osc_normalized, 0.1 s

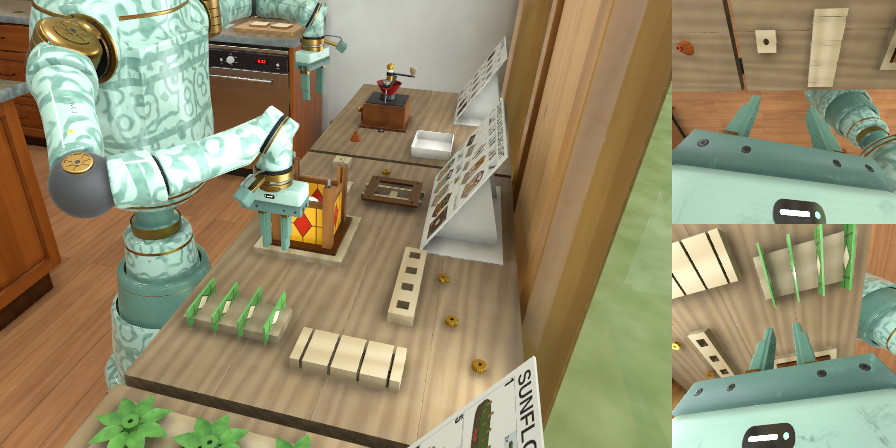R 437 -253 957, -1 1 -100, -100 0 1, 25. L 305 400 1042, 2 1 -100, -24 -97 -1, 64. Base. Camera 736 -993 1468, -21 83 -51, 97 26 3

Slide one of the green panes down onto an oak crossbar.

[0.029, -0.096, -0.113, 0.000, 0.000, 0.000, 0.55, 0.000, 0.000, 0.000, 0.000, 0.000, 0.000, -0.17, 0.000, 0.000, 0.000]
